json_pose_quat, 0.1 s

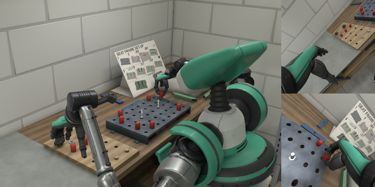R 614 -478 89, 0 0 -100, 100 1 0, 15, tips 14 31 124, 23 61 125, 5 62 125, -10 43 56, -22 42 51. L 359 382 270, 0 0 -100, -97 24 0, 96, tips 15 12 123, 21 -106 124, 4 -106 125, -13 -107 122, -28 -104 102. Base. Camera -306 920 804, 56 -73 -40, -79 -61 1
{"right": {"position": [0.614, -0.478, 0.089], "rotation": [0.000, -0.703, -0.712, -0.001], "gripper": 0.015, "thumb": [0.014, 0.031, 0.124], "index": [0.023, 0.061, 0.125], "middle": [0.005, 0.062, 0.125], "ring": [-0.010, 0.043, 0.056], "little": [-0.022, 0.042, 0.051]}, "left": {"position": [0.359, 0.382, 0.270], "rotation": [0.000, 0.616, -0.788, 0.002], "gripper": 0.096, "thumb": [0.015, 0.012, 0.123], "index": [0.021, -0.106, 0.124], "middle": [0.004, -0.106, 0.125], "ring": [-0.013, -0.107, 0.122], "little": [-0.028, -0.104, 0.102]}, "base": [0.000, 0.000, 0.000]}

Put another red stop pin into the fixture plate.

{"right": {"position": [0.615, -0.477, 0.089], "rotation": [-0.003, -0.703, -0.712, -0.007], "gripper": 0.000, "thumb": [0.015, 0.051, 0.117], "index": [0.022, 0.052, 0.122], "middle": [0.005, 0.050, 0.120], "ring": [-0.011, 0.042, 0.056], "little": [-0.021, 0.042, 0.051]}}
